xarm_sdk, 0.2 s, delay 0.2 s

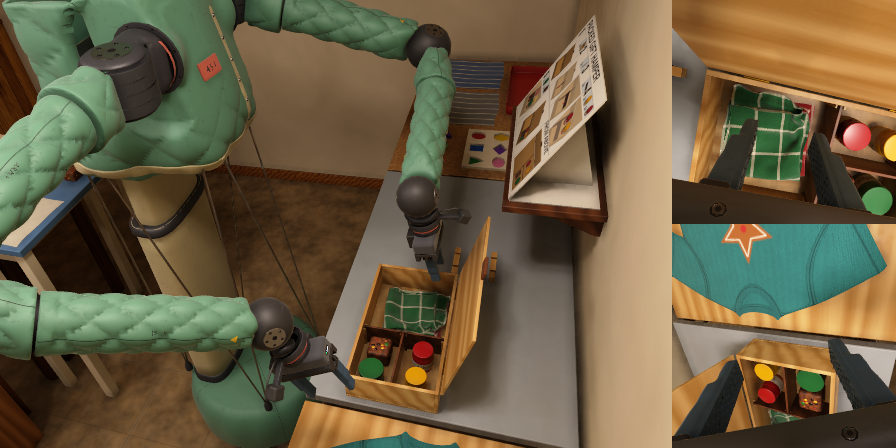R 545 -542 231, 39 10 -91, -90 -14 -41, 74. L 693 -174 206, 22 0 -97, 0 -100 0, 45. Base. Camera 800 -1072 1129, -27 71 -65, 96 28 -10
right.set_servo_cartesian([545.3, -542.1, 231.0, -156.0, 2.2, -80.0])
right.set_gripper_position(572)
left.set_servo_cartesian([692.8, -173.7, 205.6, 179.8, -12.9, 0.1])
left.set_gripper_position(344)
base.move(0.0, 0.0, 0.0)

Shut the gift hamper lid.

right.set_servo_cartesian([545.4, -541.7, 231.3, -156.0, 2.2, -80.0])
left.set_servo_cartesian([731.5, -214.2, 284.7, 180.1, -5.7, -0.2])
left.set_gripper_position(494)
base.move(-0.1, 0.0, 0.0)
